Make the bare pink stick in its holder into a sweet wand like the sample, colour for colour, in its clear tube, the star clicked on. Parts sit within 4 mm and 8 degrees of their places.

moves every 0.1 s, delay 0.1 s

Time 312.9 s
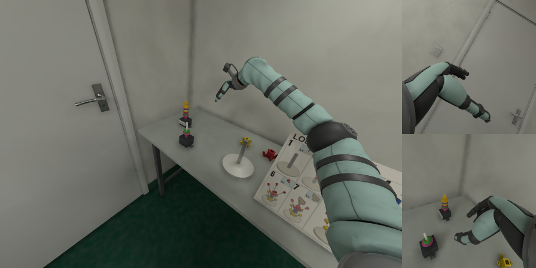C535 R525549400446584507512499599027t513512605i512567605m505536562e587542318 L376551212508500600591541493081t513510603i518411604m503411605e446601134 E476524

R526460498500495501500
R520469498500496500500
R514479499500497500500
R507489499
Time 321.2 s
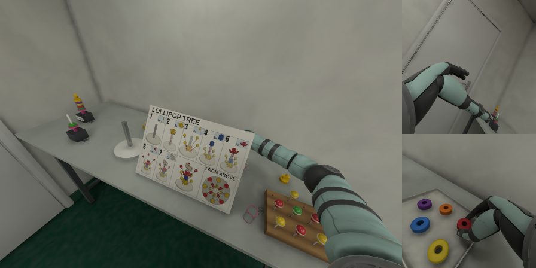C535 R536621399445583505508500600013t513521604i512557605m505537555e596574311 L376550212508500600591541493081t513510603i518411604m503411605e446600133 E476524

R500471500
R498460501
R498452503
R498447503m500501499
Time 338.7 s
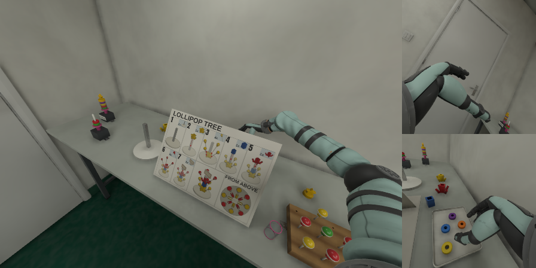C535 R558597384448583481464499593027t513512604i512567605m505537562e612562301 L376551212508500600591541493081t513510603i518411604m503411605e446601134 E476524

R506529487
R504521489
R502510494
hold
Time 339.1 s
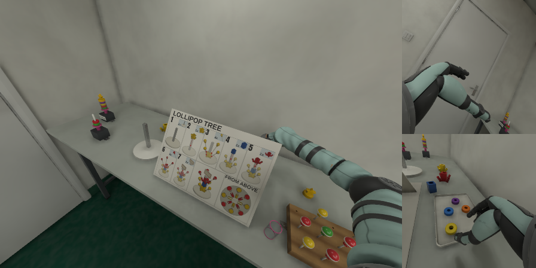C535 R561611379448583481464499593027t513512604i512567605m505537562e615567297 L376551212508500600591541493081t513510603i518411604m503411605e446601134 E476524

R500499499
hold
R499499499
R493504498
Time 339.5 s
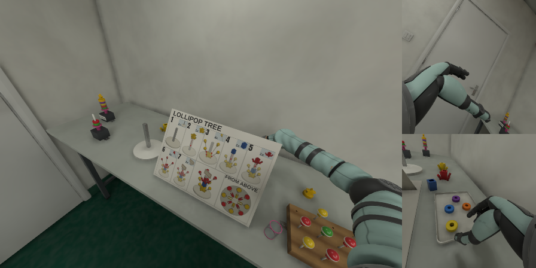C535 R561612378449583480464499593027t513512604i512567605m505537562e615568296 L376551212508500600591541493081t513510603i518411604m503411605e446601134 E476524

R487510498
R486513497
R488513497
R490512496
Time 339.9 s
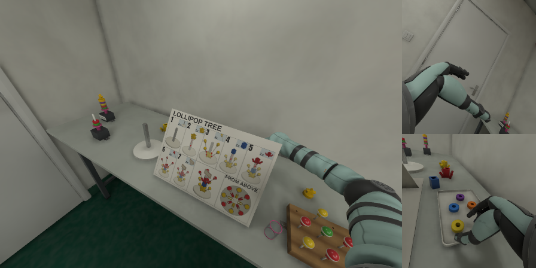C535 R556617377449583480464500593027t513512604i512567605m505537562e614570297 L376551212508500600591541493081t513510603i518411604m503411605e446601134 E476524

R492510496
R496505497
hold
R499499499
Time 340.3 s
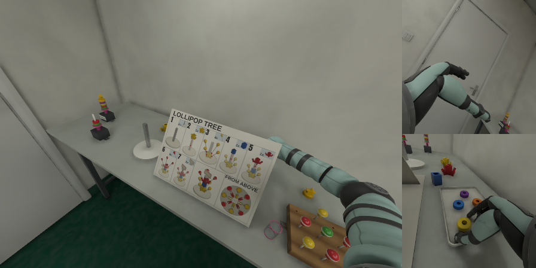C535 R553621376449584480464499593027t513512604i512567605m505537562e613573297 L376551212508500600591541493081t513510603i518411604m503411605e446601134 E476524

hold
Rt500503500i501497500
Rt500509500i501491500
Rt500512500i501488500
Rt500511500i500487500
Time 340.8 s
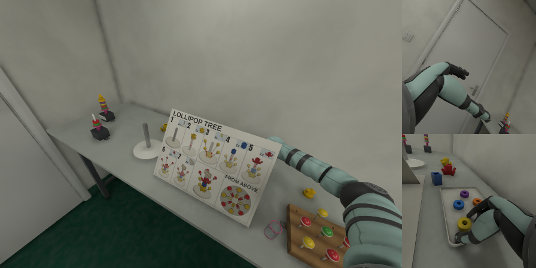C535 R553622376449584480464500593023t513514605i513564606m505537562e613573297 L376551212508500600591541493081t513510603i518411604m503411605e446601134 E476524

Rt500508500i500497500
Rt500502499i500495498
Rt500507498i501491497m500500498
Rt501510497i502487496m500500497
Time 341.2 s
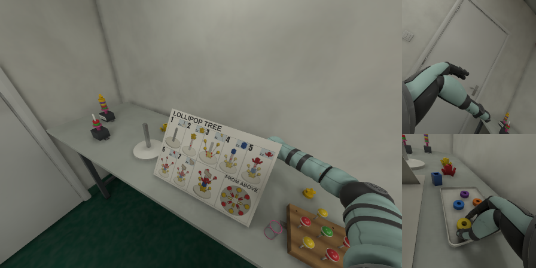C535 R553622377449584480464499593015t513520605i513559606m505537562e613573297 L376551212508500600591541493081t513510603i518411604m503411605e446601134 E476524

Ri502489497
Rt501513497i502488497m500500497
hold
Rm500500497
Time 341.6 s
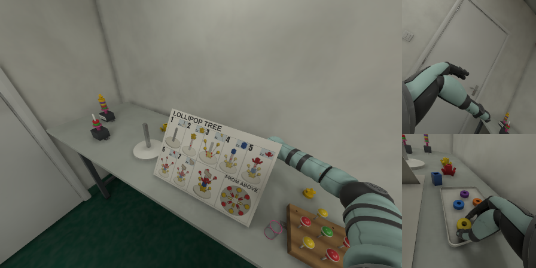C535 R553622376449584480464500593014t513520605i513557605m506537558e613573297 L376551212508500600591541493081t513510603i518411604m503411605e446601134 E476524

hold
R500496499
R500488500t500512497m500500498
R500478502
R500467509
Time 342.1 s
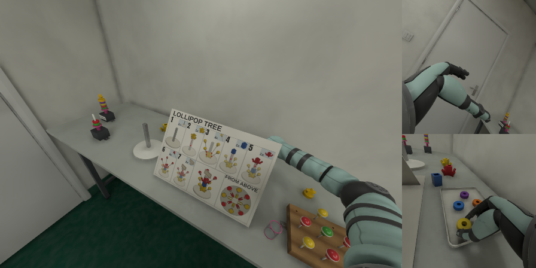C535 R553620377449583480464499593014t513520605i513557605m506537556e613572297 L376551212508500600591541493081t513510603i518411604m503411605e446601134 E476524

R500460515m500500498
R500454519
R500449520
R501446516
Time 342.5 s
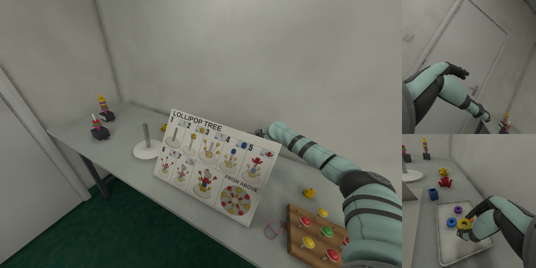C535 R553603383449583480464500593014t513520604i513557605m506537554e610566302 L376551212508500600591541493081t513510603i518411604m503411605e446601134 E476524

R502445511500501500500
R504444507500502500500
R505443504501502500500
R505444501501502500500
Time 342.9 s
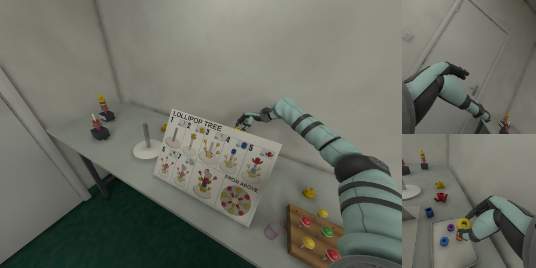C535 R554580389448583481465500594014t513520604i513557605m506537553e606557307 L376551212508500600591541493081t513510603i518411604m503411605e446601134 E476524

R505444500500502500500
R505444499500502500500
R505445498500502500500
R505446498500502500500
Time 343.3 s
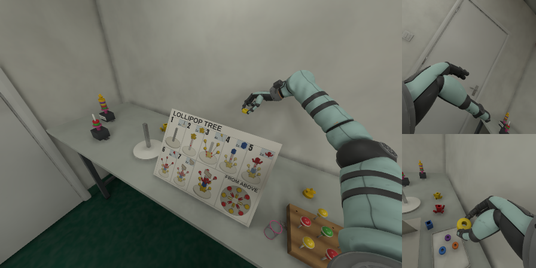C535 R556556390448583482468500595014t513520604i513557605m506537553e603547309 L376551212508500600591541493081t513510603i518411604m503411605e446601134 E476524

R505449498500502500500
R503460498
R502472498501501500500
R501485498
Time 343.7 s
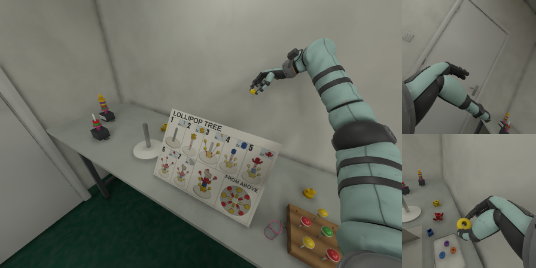C535 R559535389447583483470500595014t513520604i513557605m506537553e596537313 L376551212508500600591541493081t513510603i518411604m503411605e446601134 E476524

hold
R500498499
hold
hold
B504505505
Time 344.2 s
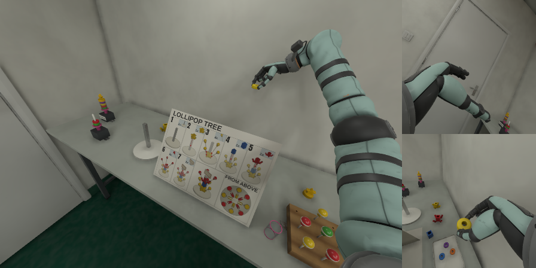C535 R559531389447583484471499596014t513520604i513557605m506537553e594535313 L376551212508500600591541493081t513510603i518411604m503411605e446601134 E476524

B510514513
B517524522
B524533531
B529541538
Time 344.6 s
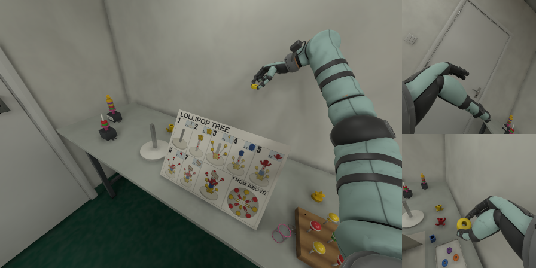C535 R558532389447583484471499596014t513520604i513557605m506537553e592535313 L375550212508500600591541493081t513510603i518411604m503411605e443601134 E476524

B532547543
B535551546
Rt502512497m500501499 B536552548
B535551548
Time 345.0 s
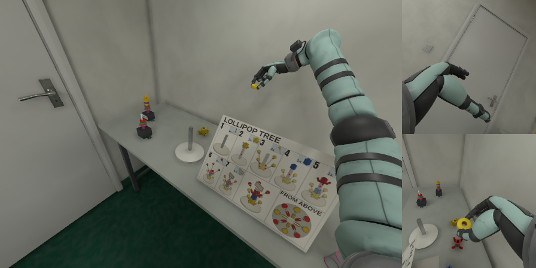C535 R558532389447583484471499596014t513520604i513557605m506537553e594535313 L376551212508500600591541493081t513510603i518411604m503411605e445601134 E476524

B533548545
B530543540
B526537534
B520529527
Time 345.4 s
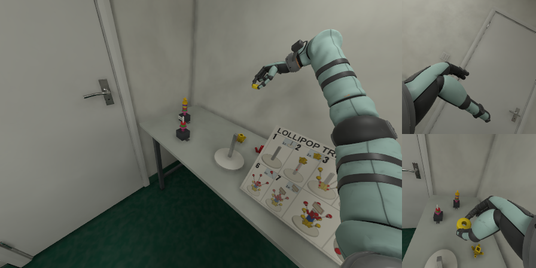C535 R559531389447584484471499596015t514520604i513557605m506538552e596535312 L376551212508500600591540493081t513510603i518411604m503411605e447601133 E476524

B514520518
B507509509
hold
hold
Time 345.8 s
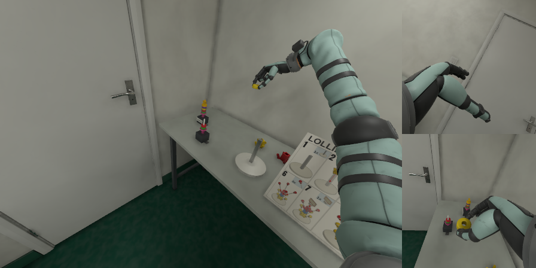C535 R560531389448584484471499596015t514520604i513557605m506538552e597535312 L377551212508500600591540493081t513510603i518411604m503411605e448601134 E476524

hold
hold
hold
hold
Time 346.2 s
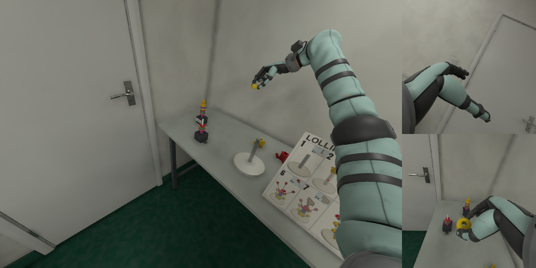C535 R559532389447583484471499596015t514520604i513557605m506538552e594535313 L376551212508500600591541493081t513510603i518411604m503411605e445601134 E476524

hold
Rt499512497
hold
hold
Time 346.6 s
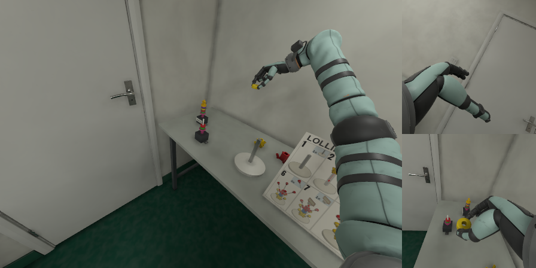C535 R559531389447583484471499596015t514520604i513557605m506538552e594535313 L376551212508500600591541493081t513510603i518411604m503411605e446601134 E476524

R495504501500503500500
R488513505500507500500
R481523509500511500500
R476532513500515500500
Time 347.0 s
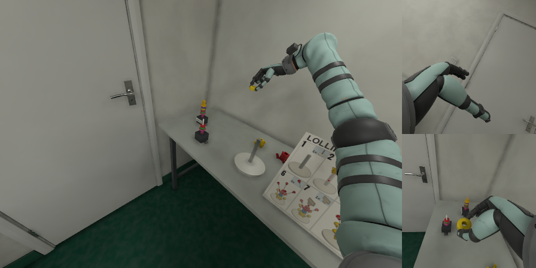C535 R556535391446583487476499597015t512520604i513557605m506538552e596537312 L376551212508500600591541493081t513510603i518411604m503411605e446601134 E476524

R472537515501518501500
R470539515501519501500
R469539515500519500500
R469539515500519500500
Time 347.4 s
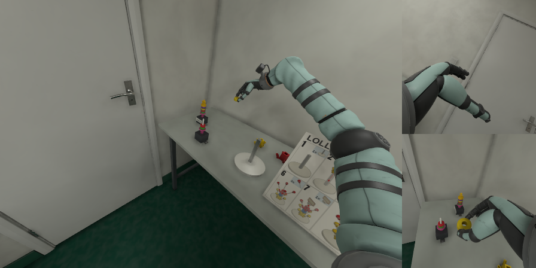C535 R544551398445583501501499600015t512520604i513557605m506538552e598544312 L376551212508500600591541493081t513510603i518411604m503411605e446601134 E476524

R469539516501519500500
R469539516501519500500
R470538515501518500500t502512497
R471536515501518500500
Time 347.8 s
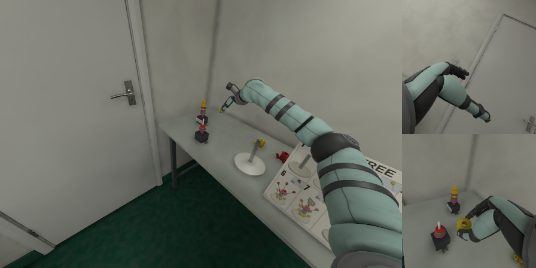C535 R531569406447583517530499596015t512520604i513557605m506538552e590551317 L376551212508500600591541493081t513510603i518411604m503411605e446601134 E476524

R476530512500516500500
R483521508500511500500
R491511504501506500500
R497503501
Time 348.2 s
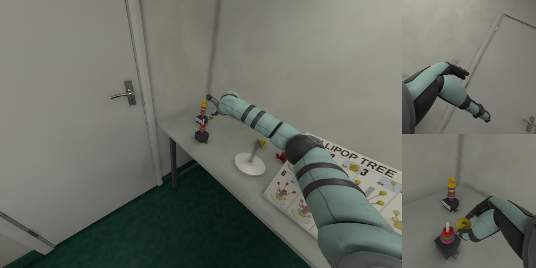C535 R520583411452583528550499587015t513520604i513557605m506538552e578557322 L376551212508500600591541493081t513510603i518411604m503411605e446601134 E476524

R500499499500501500500
hold
hold
R495499503
